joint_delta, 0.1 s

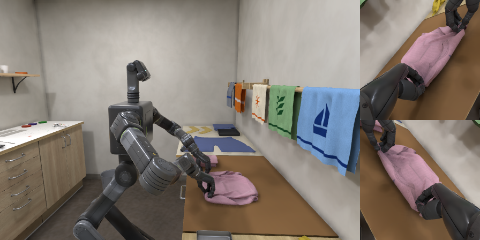R joints 58 52 -92 127 -160 58 -114, 377 -122 834, 5 3 -100, 91 42 6, 0, tips 14 50 120, 22 58 125, 4 58 126, -13 52 122, -28 54 109. L joints 42 51 -73 126 21 -62 54, 380 121 834, 6 -3 -100, -90 43 -6, 0, tips 17 -43 123, 21 -58 125, 5 -57 125, -12 -53 122, -28 -55 109. Torso joints 322. Base. Camera 310 -1133 1390, -6 98 -18, 100 5 -1

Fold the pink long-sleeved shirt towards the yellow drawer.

R497497486498483497513500t506527483i498478490m501487494r500501500l500501500 L488499495498486504505500t500491497i499508497m500503499r500500500l500500500 B500500500
